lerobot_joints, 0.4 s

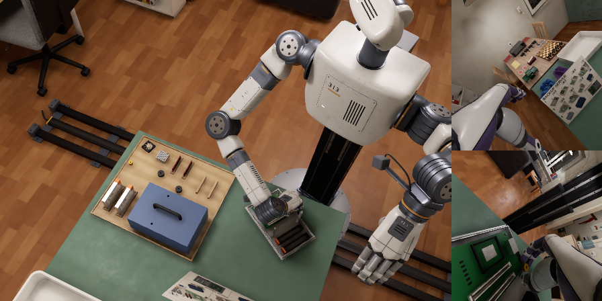R joints 45 18 -85 85 92 -86 -129, 301 6 37, -11 30 -95, -99 -11 8, 14, tips 14 32 124, 24 63 125, 6 61 125, -9 40 61, -21 40 55. L joints 109 54 -66 104 82 -102 47, 522 258 603, 0 0 -100, -100 0 0, 96, tips 15 12 123, 21 -106 124, 4 -106 125, -13 -107 122, -28 -104 102. Torso joints 783. Base. Camera 954 171 1487, -42 -30 -86, -62 79 3
{"right_j1.pos": 44.6, "right_j2.pos": 18.0, "right_j3.pos": -84.6, "right_j4.pos": 84.9, "right_j5.pos": 92.1, "right_j6.pos": -85.6, "right_j7.pos": -129.3, "right_grip.pos": 15, "right_thumb_x.pos": 13.6, "right_thumb_y.pos": 32.5, "right_thumb_z.pos": 123.5, "right_index_x.pos": 23.6, "right_index_y.pos": 62.7, "right_index_z.pos": 124.6, "right_middle_x.pos": 6.2, "right_middle_y.pos": 60.7, "right_middle_z.pos": 125.0, "right_ring_x.pos": -9.5, "right_ring_y.pos": 39.9, "right_ring_z.pos": 61.3, "right_little_x.pos": -21.2, "right_little_y.pos": 39.8, "right_little_z.pos": 55.0, "left_j1.pos": 108.9, "left_j2.pos": 53.9, "left_j3.pos": -65.8, "left_j4.pos": 103.6, "left_j5.pos": 81.8, "left_j6.pos": -101.6, "left_j7.pos": 46.7, "left_grip.pos": 100, "left_thumb_x.pos": 15.1, "left_thumb_y.pos": 12.0, "left_thumb_z.pos": 123.1, "left_index_x.pos": 21.1, "left_index_y.pos": -105.7, "left_index_z.pos": 124.2, "left_middle_x.pos": 4.0, "left_middle_y.pos": -106.2, "left_middle_z.pos": 125.3, "left_ring_x.pos": -12.5, "left_ring_y.pos": -106.9, "left_ring_z.pos": 121.6, "left_little_x.pos": -28.1, "left_little_y.pos": -104.4, "left_little_z.pos": 102.2, "t1.pos": 782.6, "forward.pos": 0.0, "left.pos": 0.0, "turn_left.pos": 0.0}

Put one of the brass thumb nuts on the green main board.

{"right_j1.pos": 51.5, "right_j2.pos": 4.4, "right_j3.pos": -95.2, "right_j4.pos": 74.1, "right_j5.pos": 89.3, "right_j6.pos": -102.2, "right_j7.pos": -154.1, "right_grip.pos": 13, "right_thumb_x.pos": 14.6, "right_thumb_y.pos": 31.6, "right_thumb_z.pos": 124.5, "right_index_x.pos": 23.7, "right_index_y.pos": 56.2, "right_index_z.pos": 125.6, "right_middle_x.pos": 6.3, "right_middle_y.pos": 60.8, "right_middle_z.pos": 124.9, "right_ring_x.pos": -9.5, "right_ring_y.pos": 39.9, "right_ring_z.pos": 66.2, "right_little_x.pos": -21.2, "right_little_y.pos": 38.8, "right_little_z.pos": 60.0, "left_j1.pos": 108.9, "left_j2.pos": 53.8, "left_j3.pos": -65.8, "left_j4.pos": 103.7, "left_j5.pos": 81.7, "left_j6.pos": -101.5, "left_j7.pos": 46.8, "left_grip.pos": 100, "left_thumb_x.pos": 15.1, "left_thumb_y.pos": 12.0, "left_thumb_z.pos": 123.1, "left_index_x.pos": 21.1, "left_index_y.pos": -105.7, "left_index_z.pos": 124.2, "left_middle_x.pos": 4.0, "left_middle_y.pos": -106.2, "left_middle_z.pos": 125.3, "left_ring_x.pos": -12.5, "left_ring_y.pos": -106.9, "left_ring_z.pos": 121.6, "left_little_x.pos": -28.1, "left_little_y.pos": -104.4, "left_little_z.pos": 102.2, "t1.pos": 783.3, "forward.pos": 0.0, "left.pos": 0.2, "turn_left.pos": 0.0}
